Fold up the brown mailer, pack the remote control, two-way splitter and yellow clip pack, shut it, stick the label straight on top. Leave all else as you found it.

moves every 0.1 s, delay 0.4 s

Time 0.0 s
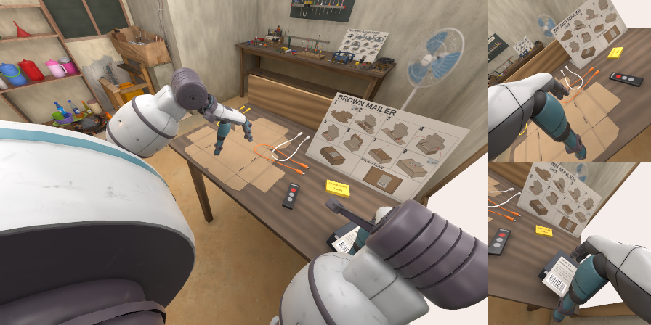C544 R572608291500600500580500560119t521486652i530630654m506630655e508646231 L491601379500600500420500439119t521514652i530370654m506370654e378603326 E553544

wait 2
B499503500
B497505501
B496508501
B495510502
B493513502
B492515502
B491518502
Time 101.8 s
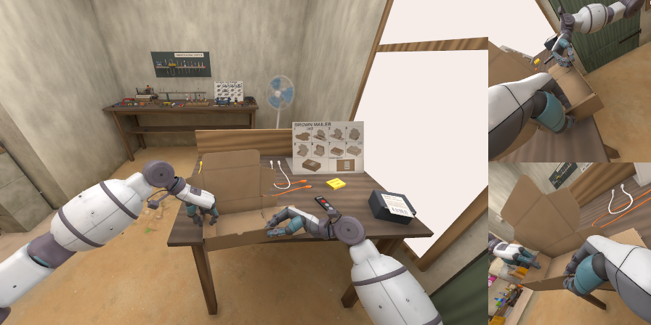C532 R524634354410537477481514597000t521544653i530561653m505564654e610648236 L463632361500600500402500482005t522456653i523417654m509446583e368604276 E500531

Lt501484494i502515496
Lt501483494i502516496m500500498
Lt502482493i503517495
Lt502481493i503518494m500500498
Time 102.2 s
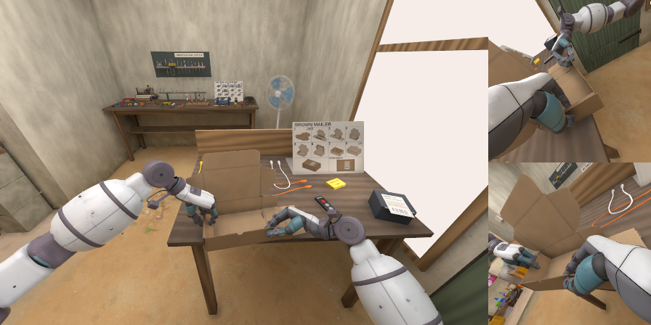C532 R524634354410537477481514597000t521544653i530561653m505564654e610648236 L463633361500600500402500482000t522453652i524421653m509445582e368604276 E500531

L500500500500500499500t502479492i503519494
L499500500500500497500
L499500499501500495500
L499499500501500495500i503520493m500499499
L499499500501501496500
L499500500500500496500
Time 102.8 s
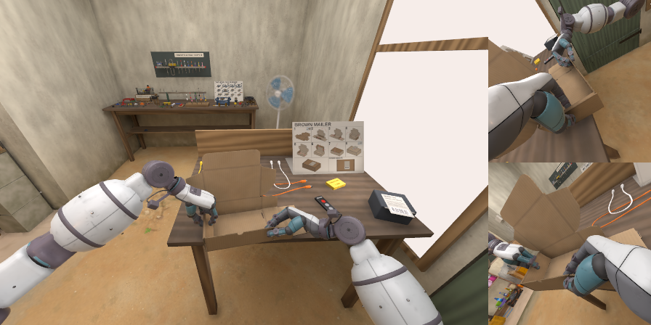C532 R524634353410537477481514597000t521544653i530561653m505564654e610648236 L463633361503600500402503482000t522452652i524421654m509445580e367604275 E500531

Ri499491496m502487493 L499500500500500495500
L499499500501500495500
L499499499501500495500
L499500499501500495500
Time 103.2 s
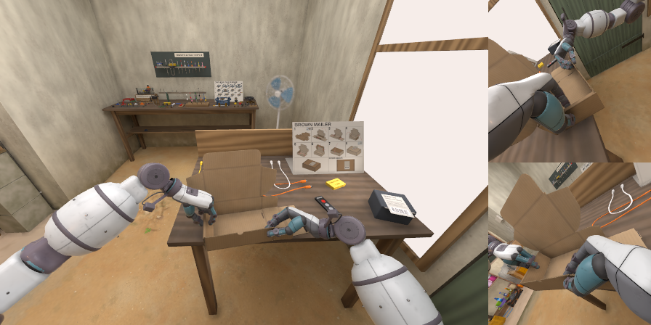C532 R524634353410537477481514597000t521544653i530561653m505564654e610648236 L463632361509600501402509482000t522452651i523421654m509444579e366606272 E500531

L500500500501500495500
L500500500501500495500
L499500500501501495500
L499499500501501495500
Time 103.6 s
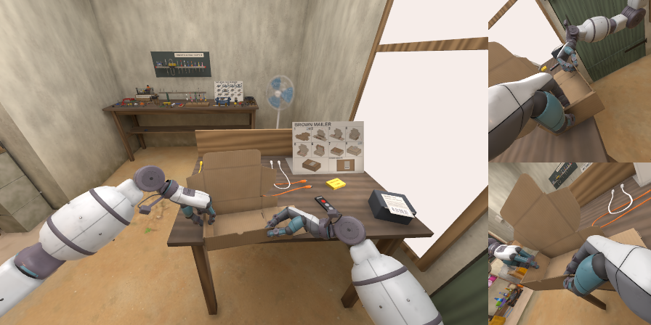C532 R524634353410537477481514597000t521544653i529561653m507564654e610648236 L463632361516599503403516482000t522451651i523421654m509444579e365607269 E500531

L500499500500500495500
L500500499500500496500
hold
L500500500
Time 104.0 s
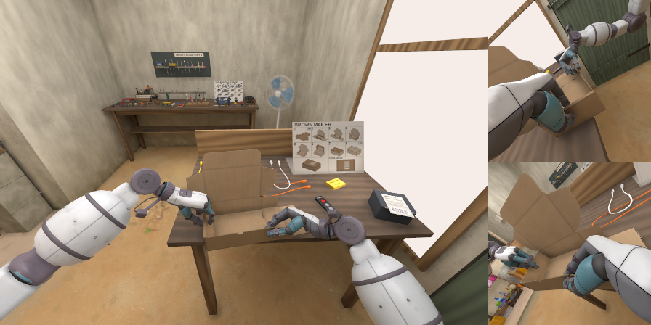C532 R524634353410537477481514597000t521544653i529561653m507564654e610648236 L462632361522597504404523483000t522451651i523421654m509444579e365609266 E500531

L500500500500500499500
hold
hold
L501500500500500502500t502487496i502515496
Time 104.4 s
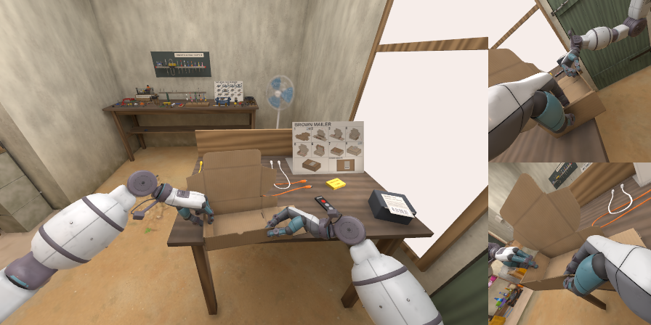C532 R524634353410537477481514597000t521544653i529561653m507564654e610648236 L462632361526596505405527483000t521451651i523421654m509444579e365610265 E500531

L502500500499500505500t501496499i501504499
L502500501499500506500t500501500i500499500
L502501501499500506500
L502501500499500506500
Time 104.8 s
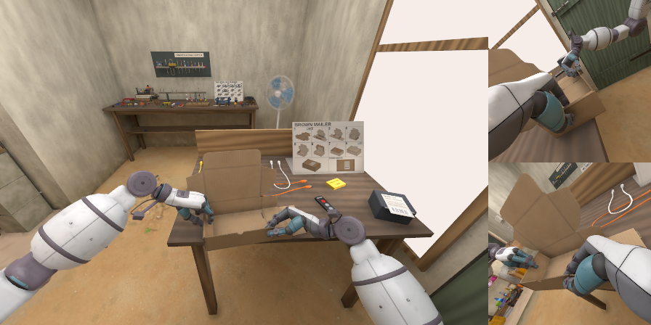C532 R524634353410537477481514597000t521544653i529561653m507564654e610648236 L462632361525597505405526483000t521451651i523421654m509444579e365610265 E500531

L501501500499500506500i500501499
L501502500499500506500
L501501500499500506500
L502502500499500506500i500502500
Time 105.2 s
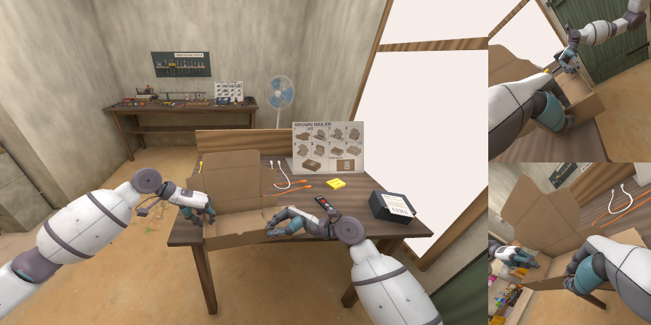C532 R524634354410537477481514597000t521544653i529561653m507564654e610648236 L463632361517599503403517482003t521454652i523418654m509444579e365607269 E500531

L502502500499501506500
L501502501499501507500t500497499i500503500
L501502501499500506500t501497499
L501502500t501496499
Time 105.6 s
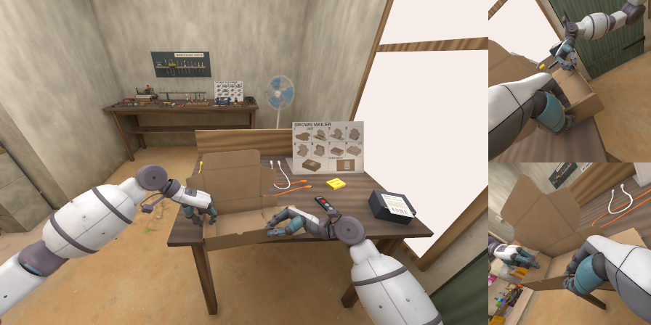C532 R524634354410537477481514597000t521544653i529561653m507564654e610648236 L463633361508600501402508482003t521454652i523417654m509444579e367606273 E500531

L501501500500500501500i501503500
hold
Lt501496498
L500502500t501500500i500503500m500502514
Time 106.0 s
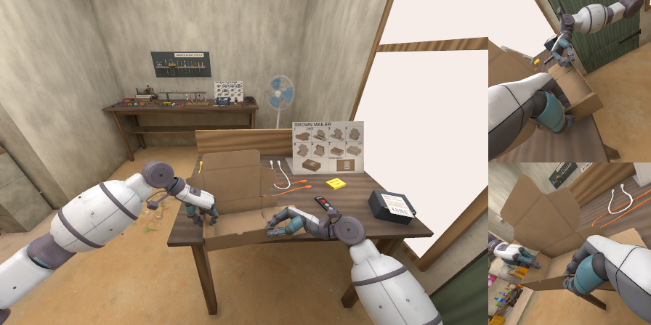C532 R524634354410537477481514597000t521544653i529561653m507564654e610648236 L463633361501600500402501482003t521454652i523418654m509444579e368604276 E500531

Lt501492498i501511498m500502511
Lt502483494i503520494m500501504
Lt502479492i503522492m500500496
R500500500 Lt502479492
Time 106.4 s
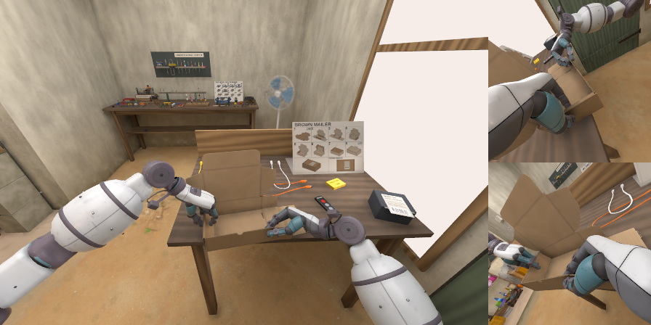C532 R524634354410537477481514597000t521544653i529561653m507564654e610648236 L463633361500600500402500482002t522454652i523419655m509446586e368604276 E500531

Lm500500496
Lm500500496
Lm500500496
hold
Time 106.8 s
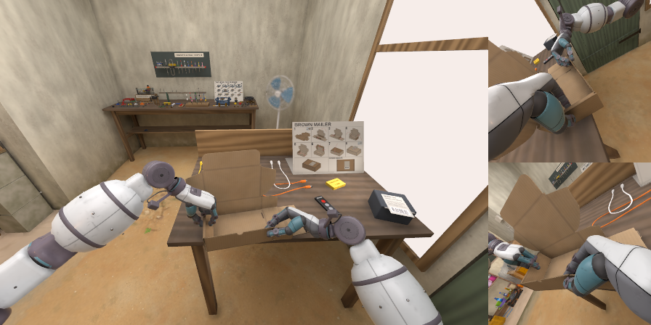C532 R524634353410537477481514597000t521544653i529561653m507564654e610648236 L463633361500600500402500482000t522453651i523421654m509446585e368604276 E500531

Lm500499497
hold
Rt504524491m500486492 L499501500500500499500
L499501500500500497500
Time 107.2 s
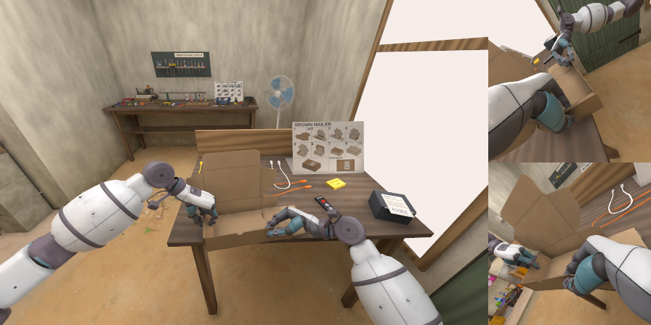C532 R524634353410537477481514597000t521544653i529561653m507564654e610648236 L463633361500600500402500482000t522453651i523421654m509446581e368604276 E500531

L499501500500500495500
Rm503489494 L499500500501500495500
L499500500501500496500
L499500500501500495500
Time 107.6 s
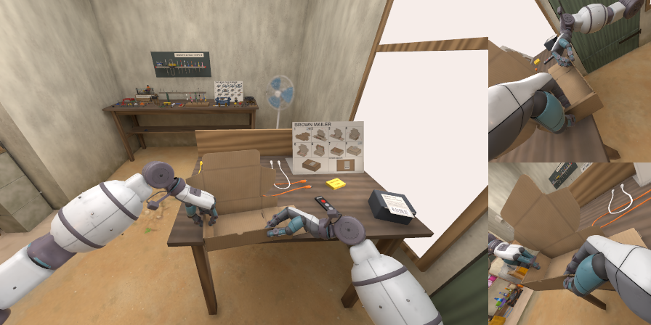C532 R524634353410537477481514597000t520544653i529561653m503563654e610648236 L463633361503600500402503482000t521453651i523421654m509445579e368605275 E500531

Rm502488493 L499500500501500495500
L498500500501500495500
L499499500501500495500
L499499500501500495500
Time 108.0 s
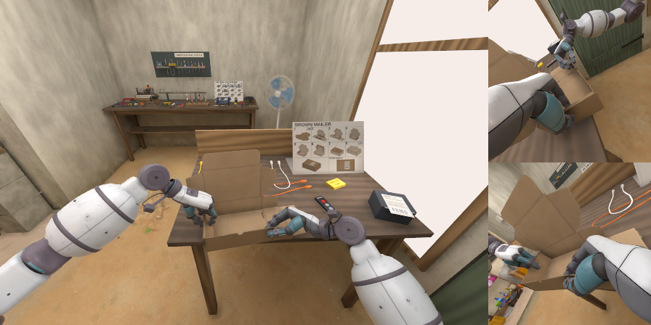C532 R524634353410537477481514597000t521544653i529561653m505564654e610648236 L463633361510600502402510482000t521452651i523421654m509445579e366606272 E500531

L499499500500500496500
L499500500500500496500
L499500500501500495500e497501494
L499500500501500495500
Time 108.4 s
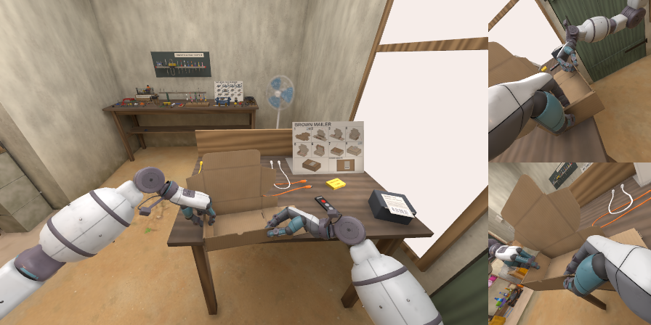C532 R524634353410537477481514597000t520544653i529561653m504564654e610648236 L463633361516599503403517482000t521452651i523421654m509445579e366608269 E500531

L499499500501500495500
L499500500501501495500
L499500500501501495500
L499500500501500495500i504522493m500499500
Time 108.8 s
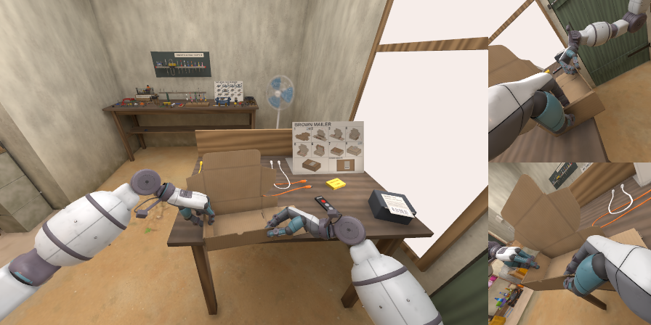C532 R524634353410537477481514597000t520544653i529561653m504564654e610648236 L463633361523597504404524482000t521451651i523421654m509445579e365609267 E500531

Ri501492497 L499499499501500495500
L499499499500500495500
L499500500500500495500
L499500500501500495500t502483494i503523492
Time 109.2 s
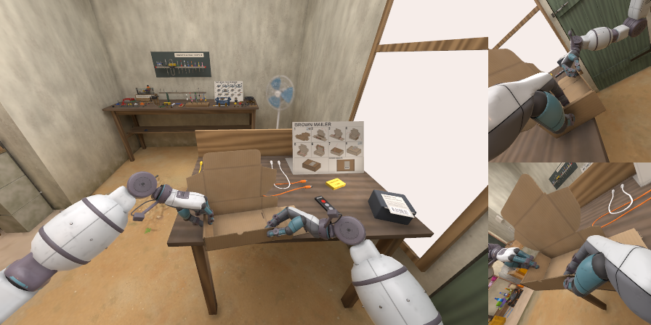C532 R524634353410537477481514597000t520544653i529561653m504564654e610648236 L462633361529596506406530483000t521451651i523421654m509445579e364610264 E500531

hold
hold
hold
L501500500500500502500t502492497i502512496
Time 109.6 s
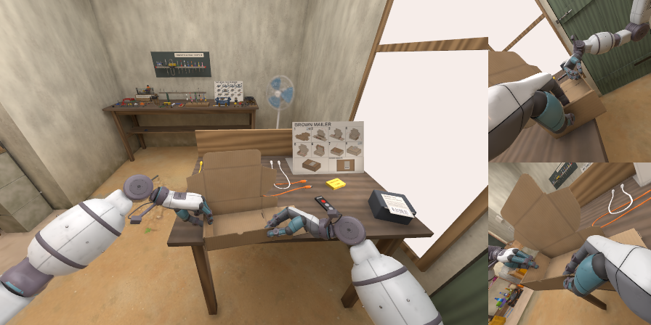C532 R524634353410537477481514597000t521544653i531561653m504564654e610648236 L462633361536593507408537483000t521450651i523420655m509444579e364612261 E500531

L502500500499500504500t500499500i500499500
L502500500499501505500t500501500
L502500501499501506500i500499500
L502501501499500506500t500499499i500501500
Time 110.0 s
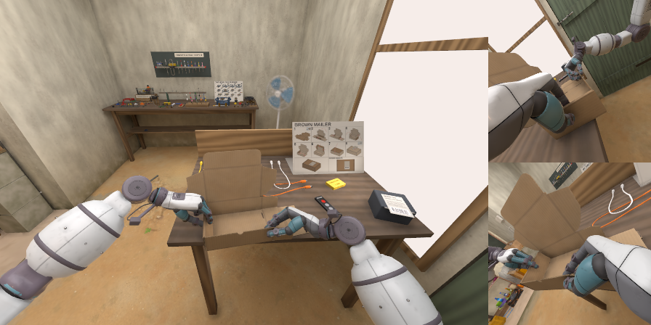C532 R524634353410537477481514597000t521544653i531561653m504564654e610648236 L462633361535594507408535483000t521450651i523420655m509444579e364612261 E500531

L501501500499500506500t500499499i500501500
L501501500499500507500
L501501501499500507500
L502502501499500506500t500498499i500502499
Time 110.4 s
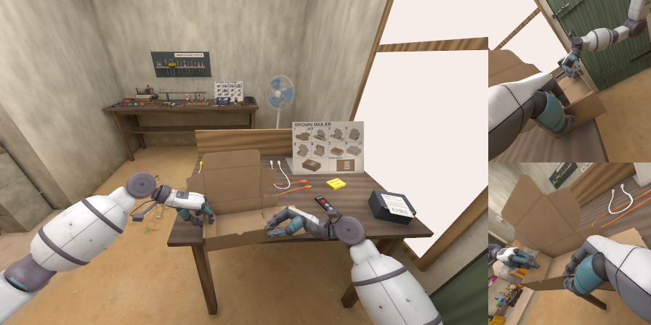C532 R524634353410537477481514597000t521544653i531561653m504564654e610648236 L463633361526597505405526483003t521454651i523416655m509444579e365610265 E500531

L501502500499500506500
Rm503487493 L501502500498500507500
L502501501498500507500i500503499
L502501501499500506500t501506502m499502514
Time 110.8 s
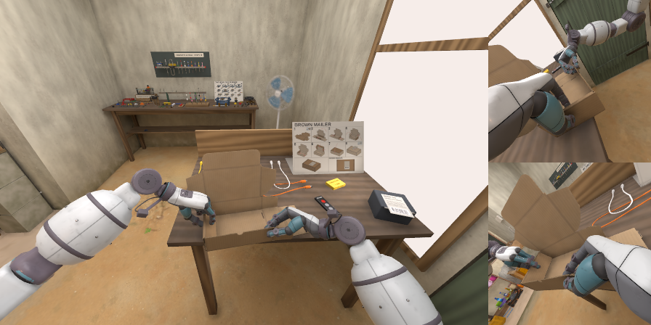C532 R524634353410537477481514597000t521544653i531561653m504564654e610648236 L463633361517598503403518483003t521454651i523416655m509444579e365608269 E500531

L501502500499500506500t501502501i500505499m499502511
L501502500499500507500t501498500i501506499m500500503
L501502500499500506500i501507499m500500496
L500501500500500504500i501505499
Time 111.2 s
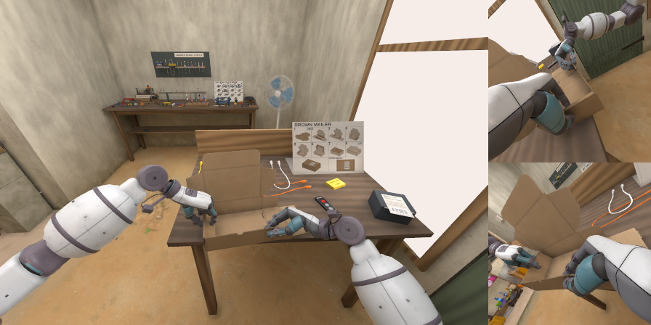C532 R524634353410537477481514597000t521544653i531561653m505564654e610648236 L463633361507600501402507482004t521456652i523417654m509446586e367606273 E500531

Lt500499500i500503500m500500496
Lt500501500i500502500
L500501501t500502500i500501500
Lt500501500i500502500m500499501
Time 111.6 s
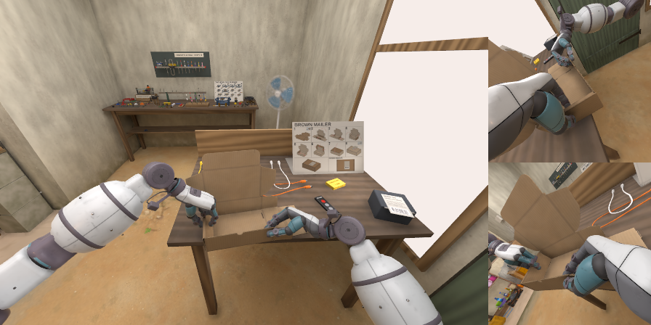C532 R524634353410537477481514597000t521544653i531561653m505564654e610648236 L463634361500600500402500482002t522455652i523420654m509446585e368604276 E500531

Lt501492498i501509498
Lt502483495i503518495
Lt502480493i503521493m500500498
Lt502480493i504522493m500500497
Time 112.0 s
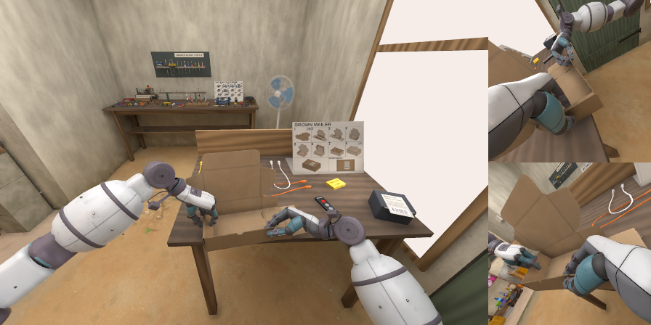C532 R524634353410537477481514597000t521544653i531561653m505564654e610648236 L463634361500600500402500482004t522457652i523419654m509446582e368604276 E500531

Lm500500497
Lm500499498
Rm502486492 Lm500499498
hold
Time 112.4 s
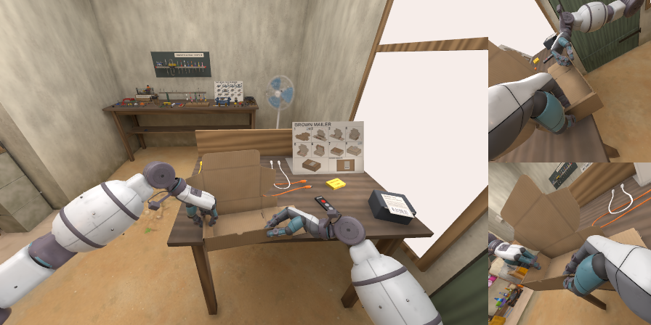C532 R524634353410537477481514597000t521544653i531561653m505564654e610648236 L463634361500600500402500482000t522454652i523421654m509445582e368604276 E500531

hold
hold
L499501499500500498500
L499501499500500496500
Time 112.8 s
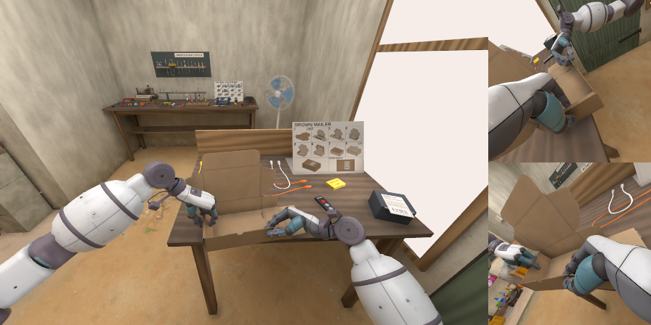C532 R524634353410537477481514597000t522544653i531561653m509563654e610648236 L463634361500600500402500482001t522454652i524421654m509444579e368604276 E500531

Rm497485491 L499500500500501496500
L499500500501501496500
Rt504524491m499486492 L499500500501500495500
Rt506524491m503487493 L499500500501500495500
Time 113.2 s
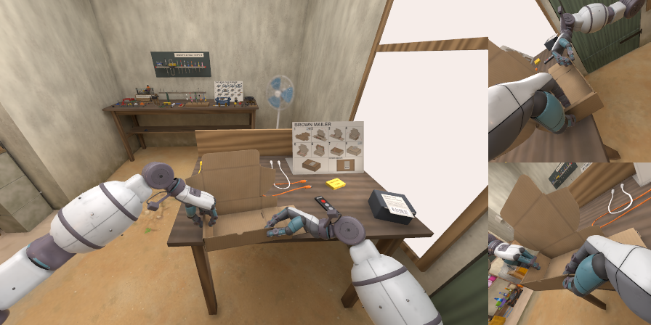C532 R524634353410537477481514597000t522544653i531561653m510563654e610648236 L463634361503600500402503482001t522454652i524421654m509444579e367605274 E500531

L499500500501500496500
Rm498486492 L499500500501500496500
L499499499500500495500
L499499499500500495500e496500494
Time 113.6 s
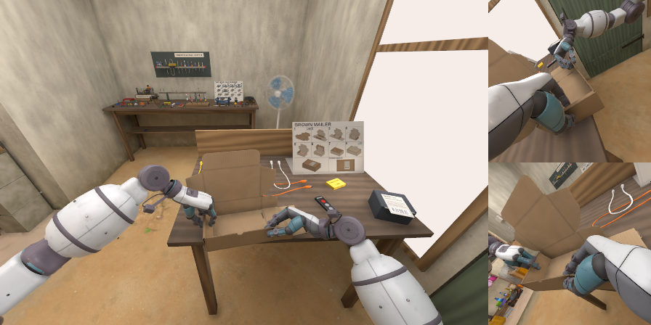C532 R524634353410537477481514597000t522544653i531561653m509563654e610648236 L463634361510600502402510482000t522453652i524421654m509444579e366606272 E500531

Rt506525491m504488494 L499499500501500495500
L499500500501500495500
L499500500501500495500
L499499500501500495500
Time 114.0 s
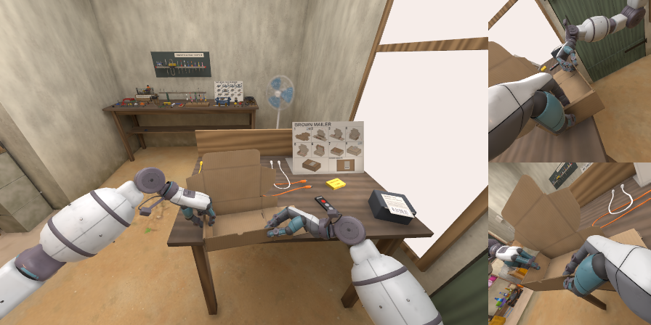C532 R524634353410537477481514597000t520544653i531560653m503563654e610648236 L463633361517599503403517482000t522452651i524421654m509444579e365607269 E500531

hold
hold
hold
hold
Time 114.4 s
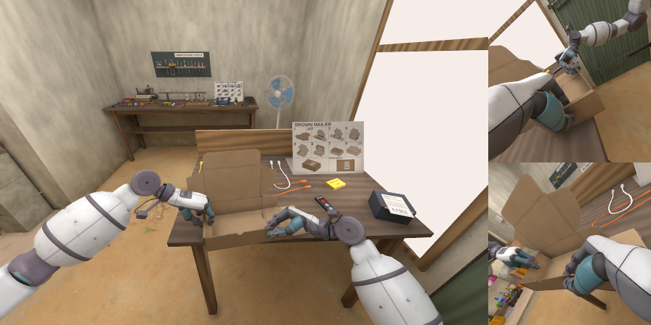C532 R524634353410537477481514597000t521544653i531560653m505563654e610648236 L462633361523597505404523482000t522452651i524422654m509444579e364608266 E500531

hold
Rm502487493
hold
hold
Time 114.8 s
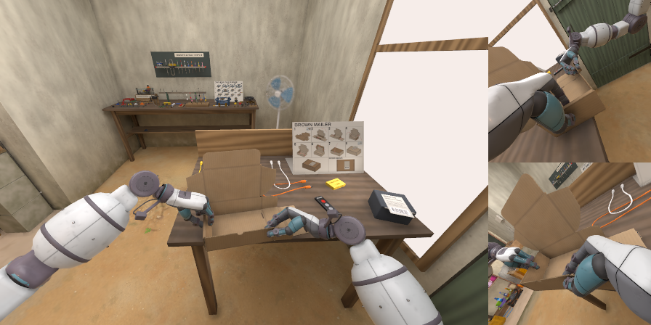C532 R524634353410537477481514597000t521544653i531560653m505563654e610648236 L462633361523597504404524482000t522452651i524422654m509444579e364609266 E500531

R499500500502500500500 L499500500500501498500
R499500500504500500500 L498500500500501496500
R499501500505500501500 L498500500501500496500
R500501499505500501500 L498500499501500496500t502484494i503522492
